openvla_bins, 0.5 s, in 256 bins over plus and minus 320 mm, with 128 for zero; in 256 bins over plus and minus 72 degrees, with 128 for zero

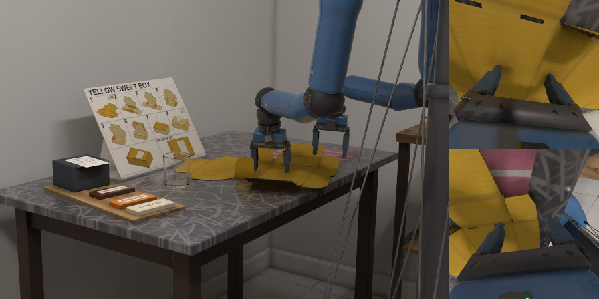R 340 8 2201, -4 97 22, 96 10 -27, 84. L 145 52 2121, 7 90 44, -96 -6 28, 90. Base. Camera 1271, 1 -98 -21

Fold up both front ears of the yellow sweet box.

129 123 126 127 148 131 191 133 122 118 126 110 121 190 128 128 128
